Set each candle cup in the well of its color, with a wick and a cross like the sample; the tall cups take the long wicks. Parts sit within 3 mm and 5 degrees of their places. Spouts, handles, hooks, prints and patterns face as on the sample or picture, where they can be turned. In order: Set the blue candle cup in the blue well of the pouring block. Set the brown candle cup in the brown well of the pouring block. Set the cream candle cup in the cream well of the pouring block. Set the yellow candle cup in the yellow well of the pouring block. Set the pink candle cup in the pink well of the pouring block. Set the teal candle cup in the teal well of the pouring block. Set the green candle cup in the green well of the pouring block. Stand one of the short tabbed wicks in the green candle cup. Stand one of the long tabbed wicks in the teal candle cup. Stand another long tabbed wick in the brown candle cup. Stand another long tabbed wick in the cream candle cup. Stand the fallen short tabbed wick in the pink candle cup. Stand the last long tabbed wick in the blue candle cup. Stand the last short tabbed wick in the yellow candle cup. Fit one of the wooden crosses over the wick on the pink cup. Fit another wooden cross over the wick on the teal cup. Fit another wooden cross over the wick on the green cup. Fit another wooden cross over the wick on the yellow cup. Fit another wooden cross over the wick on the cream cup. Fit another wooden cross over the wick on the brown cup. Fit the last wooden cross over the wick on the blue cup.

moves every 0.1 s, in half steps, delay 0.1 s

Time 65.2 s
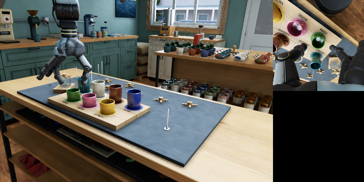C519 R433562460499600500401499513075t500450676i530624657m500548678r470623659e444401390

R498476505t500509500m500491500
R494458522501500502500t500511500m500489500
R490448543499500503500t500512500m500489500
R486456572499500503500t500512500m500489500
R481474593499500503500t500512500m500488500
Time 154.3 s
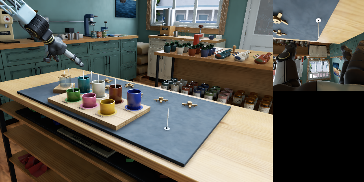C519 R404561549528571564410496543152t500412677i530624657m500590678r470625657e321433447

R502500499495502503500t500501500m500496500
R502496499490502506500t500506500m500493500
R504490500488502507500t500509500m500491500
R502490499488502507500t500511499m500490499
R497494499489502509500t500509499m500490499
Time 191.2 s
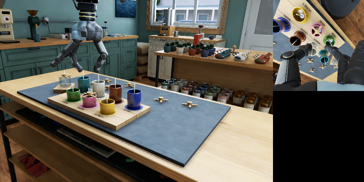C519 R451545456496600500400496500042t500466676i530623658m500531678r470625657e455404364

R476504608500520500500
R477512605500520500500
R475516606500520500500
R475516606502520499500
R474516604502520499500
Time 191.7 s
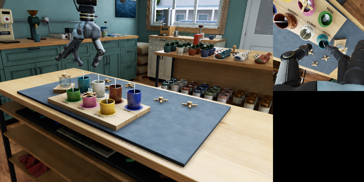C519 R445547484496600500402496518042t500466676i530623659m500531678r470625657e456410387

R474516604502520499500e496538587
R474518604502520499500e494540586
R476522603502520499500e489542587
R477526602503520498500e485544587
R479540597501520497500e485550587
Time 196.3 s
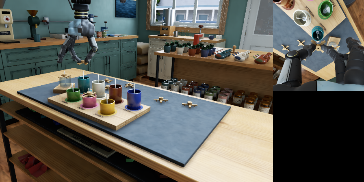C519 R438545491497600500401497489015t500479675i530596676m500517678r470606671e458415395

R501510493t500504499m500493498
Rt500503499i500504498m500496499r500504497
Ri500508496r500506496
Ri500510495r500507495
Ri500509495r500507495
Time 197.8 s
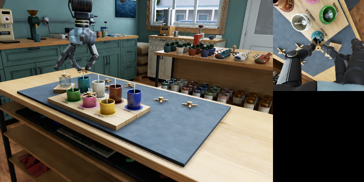C519 R439554487496600499401496485016t500478675i530609669m500518678r470611668e461418395

R498530501
R500526500
R500518500
hold
hold
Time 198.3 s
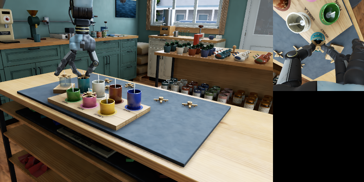C519 R439560487496600499401496485016t500478675i530611668m500518678r470612668e463421398

hold
Rt500502500m500497499r500504497
R500502500t500501500m500499500r500501499
Rt500499500m500501500r500500501
hold
Rt500499500m500501500r500501499
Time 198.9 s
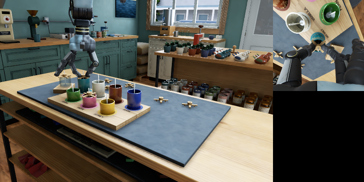C519 R439561487496600499401496485018t500478676i530611668m500519679r470610669e463421398

Rt500498500m500501500r500499501
Rt500497500m500503500r500498502
Rt500493500i500504497m500508500r500504497
Rt500490500i500509493m500510499r500510493
Rt500490500i500511492m500509499r500511491
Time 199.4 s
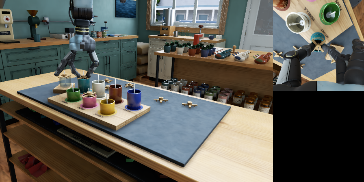C519 R439561487496600499401496485027t500473676i530613666m500524679r470612668e463421398

Rt500494500i500509493r500509492
Rt500498500i500505496m500503500r500507494
Ri500502498
Ri500503497
Rr500501499
R500498500i500504496
R500496500
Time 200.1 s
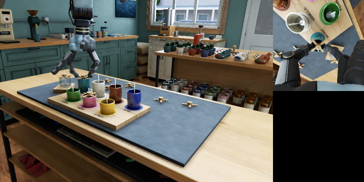C519 R439561487496600499401496485041t500466676i530622660m500531678r470624657e463421398

R500486500
R500476500
R500458500500502500500
R502446503500506500500
R507454521500508500500
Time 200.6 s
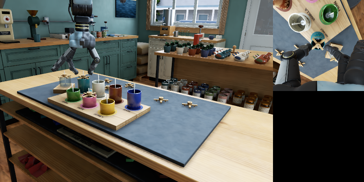C519 R439556487496600500401496485041t500466676i530622660m500531678r470625657e462419396

R514478541500510500500
R524506567500514500500
R529526584500518500500
R532538592500520500500e516562574
R534542596500520500500
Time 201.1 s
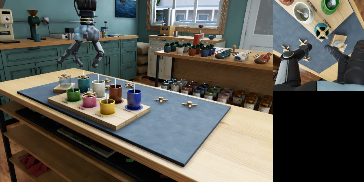C519 R444552499496600500400496496041t500466676i530622660m500531678r470625657e461422403

R535542595502522499500
R534542596502522499500
R532542597501520497500
R534542596501520497500
R532542592503520498500
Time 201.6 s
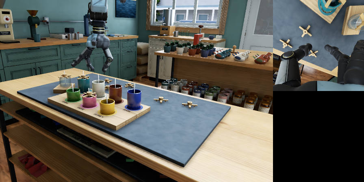C519 R452563523495600500401495515041t500466676i530622660m500531678r470625657e463439422

R528540583503518498500
R524538567503516498500
R517534550501512497500
R511528528501508497500
R505520513
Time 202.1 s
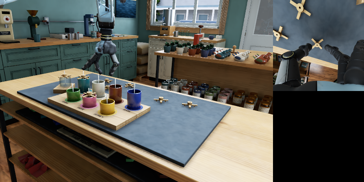C519 R459573542496600500405496530041t500466676i530622660m500531678r470625657e460455437

R502510503
hold
R500500500
hold
hold
R501508497t500504500i500503497m500497500
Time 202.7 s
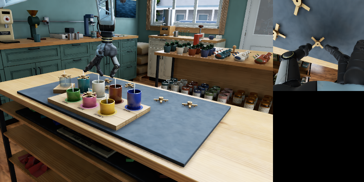C519 R460575544497600501405497531041t500466676i530622660m500531678r470625657e460457439

R501516497t500507500m500493500
R502526499503500501500t500510500m500490500
R500528500t500511500m500489500
R502524499t500512500m500489500
R500516500t500503499i500503497m500496499r500499501
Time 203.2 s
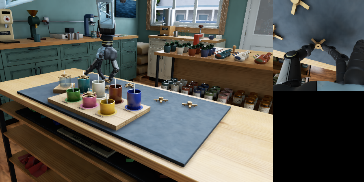C519 R460581544496600502405496531021t500477676i530621660m500520678r470625657e461459439

R500508500t500505498i500499500m500492497r500493506
Ri500495504m500491496
Rt500506498i500493505r500492506
Ri500494504r500492506
Ri500497502r500492506
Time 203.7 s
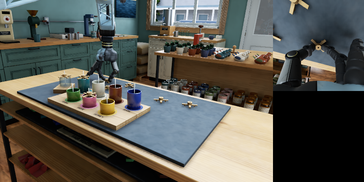C519 R460582544496600502405496531016t500479675i530611668m500518677r470617663e461460439

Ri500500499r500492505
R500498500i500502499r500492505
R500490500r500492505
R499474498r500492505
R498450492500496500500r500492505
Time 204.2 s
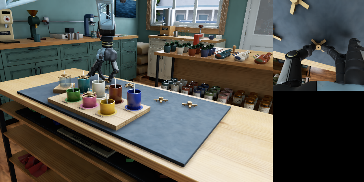C519 R460581544496600502405496531016t500479675i530606671m500518677r470605671e461460439

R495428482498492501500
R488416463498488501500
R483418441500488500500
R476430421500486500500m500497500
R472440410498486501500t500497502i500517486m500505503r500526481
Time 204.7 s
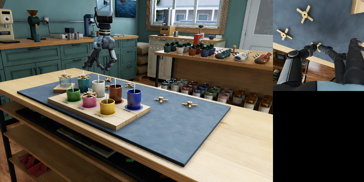C519 R457563535497600502403496523004t500484674i530607671m500511675r470598676e461446431

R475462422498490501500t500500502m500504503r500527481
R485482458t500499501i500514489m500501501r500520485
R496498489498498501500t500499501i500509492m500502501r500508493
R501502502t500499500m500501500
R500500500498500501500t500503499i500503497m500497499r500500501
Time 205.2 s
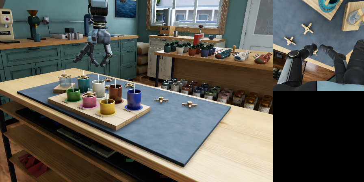C519 R453556523497600502401496517008t500482676i530621660m500514677r470623658e461434419

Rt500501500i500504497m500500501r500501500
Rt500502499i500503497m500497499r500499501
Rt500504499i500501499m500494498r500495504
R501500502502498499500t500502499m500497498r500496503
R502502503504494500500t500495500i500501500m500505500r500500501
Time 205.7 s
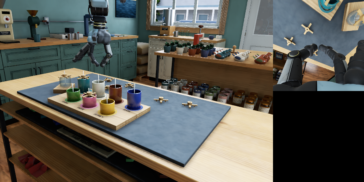C519 R453556523496600501401496517002t500485675i530623659m500510676r470621660e461434419

R507508508512488500500t500489501i500502498m500514502r500504497
R511514515518484499500t500488501m500514502
R515518519522478499500t500492501
R516522523525474500500i500504496
R517524522527472503500
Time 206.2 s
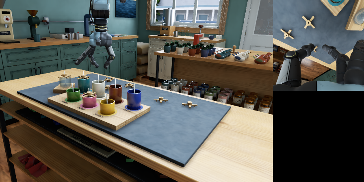C519 R455559527496599514400496502026t500474676i530621660m500524678r470625657e465436416

R517522522528472505500
R520522523528472505500
R518522524528472505500
R518524524527472508500
R519524526528472509500
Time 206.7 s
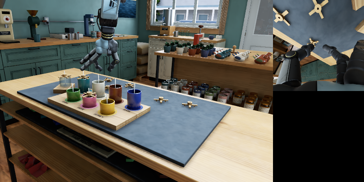C519 R460565533487593534403495477027t500474676i530622660m500524678r470625657e476446408

R521524525526472510500
R518524524527472512500
R516526523526472513500
R516528521523474512500
R514524517520478512500
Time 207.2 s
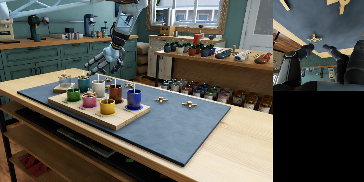C519 R464571539468582548412494452027t500474676i530622660m500524678r470625657e491473398

R510522513518482511500
R505518509511488507500
R501516506506492503500
R499508503
hold
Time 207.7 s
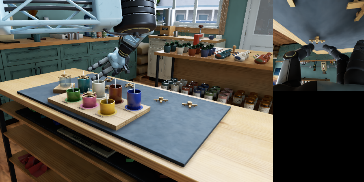C519 R466575542457574552420495441027t500474676i530622660m500524678r470625657e495495395

R502500499
hold
hold
R505508497t500502500i500503497m500498500
R508516493501502502500t500505500m500495500
R508526493
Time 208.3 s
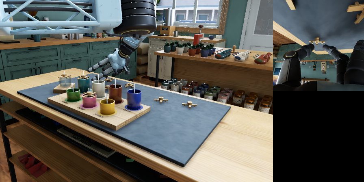C519 R467577542457574552419495441026t500474676i530622660m500524678r470625657e495496394

R502528496t500501500m500499500
R500524500t500504499i500502498m500495498r500498501
R500518500t500501500i500504497m500499500r500500499
Rt500502500m500498500r500500499
Rt500504499i500501499m500495499r500497503
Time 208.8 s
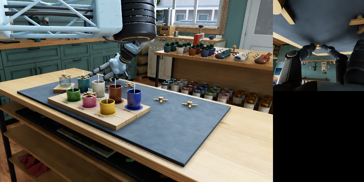C519 R468582541457574552419495442016t500479675i530622660m500518677r470623658e495500394

R500500500t500505498i500493505m500492497r500495505
Rt500500501i500501499m500501501r500501499
Rt500499501m500502502
Rt500502501m500500502
R500500500497498499500t500504500m500496500
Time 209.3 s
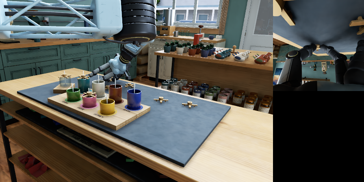C519 R468583541457574552419495442013t500481676i530623658m500516678r470623658e495501394

Rt500505500i500501499m500495500
Rt500504500m500495500
R500500500t500499500m500499500
Rt500502499i500498502m500496498r500499502
Ri500493506r500497503
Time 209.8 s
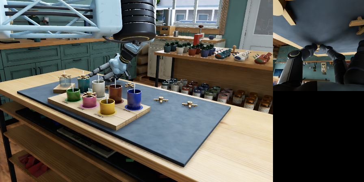C519 R468583541457574551420494441006t500484676i530624657m500513678r470624657e495500395

Rt500504499m500495498r500494505
Ri500493506m500496499r500493506
Ri500494504r500492506
R500498500r500493505
R500488500i500498501r500494504
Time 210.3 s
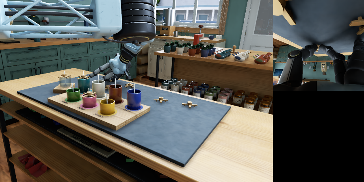C519 R468583541457574551420494441004t500485676i530615665m500512678r470616664e495500395

R500476500i500497502m500495498r500496503
R500466500494498494500
R499464503485494490500
R498472504477490483500
R498482504472486479500
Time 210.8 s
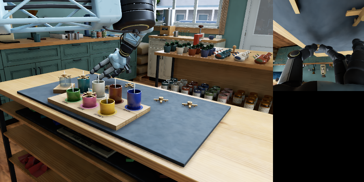C519 R468576541459579545421494439004t500485676i530611667m500512678r470611668e494493397

R498486505470486476500
R498484505470486476500
R497486506469486474500
R498486504471486473500
R494486506470486471500
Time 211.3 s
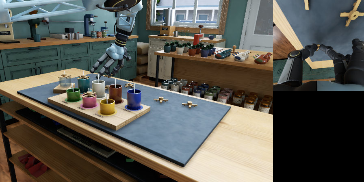C519 R467573541473594519428493431004t500485676i530611667m500512678r470611668e484478415

R496486505472486470500
R495486507472486470500
R494488506473488469500
R491488508475488468500
R491490508475486468500
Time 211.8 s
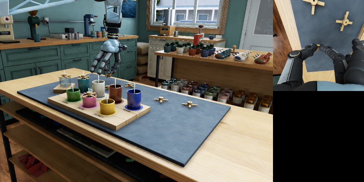C519 R467570542496600494434493425004t500485676i530611667m500512678r470611668e469469434

R491492508475486468500
R491494508475486468500
R489494509477486467500
R487496510479486466500
R486496508480486465500
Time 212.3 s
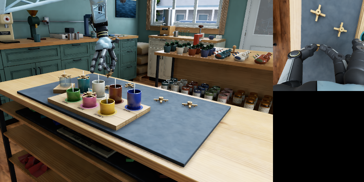C519 R465568544524594475442493419004t500485676i530611667m500512678r470611668e452467450

R486500508480486465500
R488502507480486465500
R488508507480486465500
R490512506482486464500
R493516504484486463500
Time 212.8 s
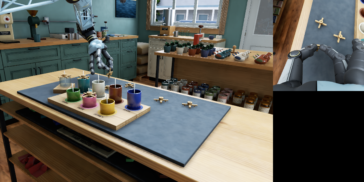C519 R462568545553577465451494413004t500485676i530611667m500512678r470611668e436469462

R494516501484486463500
R496518500486486462500
R497516499487486464500
R497516499488486466500
R497512499490488471500
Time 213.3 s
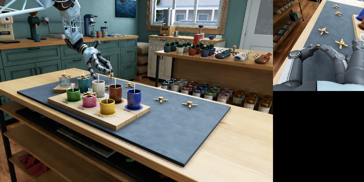C519 R462571546578552464460497408004t500485676i530611667m500512678r470611668e422476471

R497512499493492476500
R499510498496494484500
R499510498
R499508498498498497500
hold
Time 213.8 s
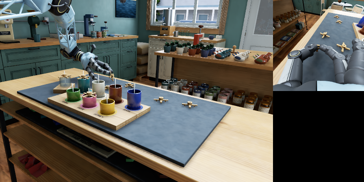C519 R461573546586538467465498406004t500485676i530611667m500512678r470611668e416481474

R500502500
hold
hold
hold
R494500501503500505500
R489502504503500510500
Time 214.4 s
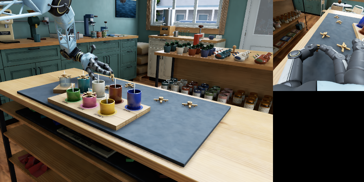C519 R461574546587537467466497406004t500485676i530611667m500512678r470611668e415482474

R486506503505500518500
R488512502506500522500
R492510502508500526500
R492512502506500527500
R494512501507500528500
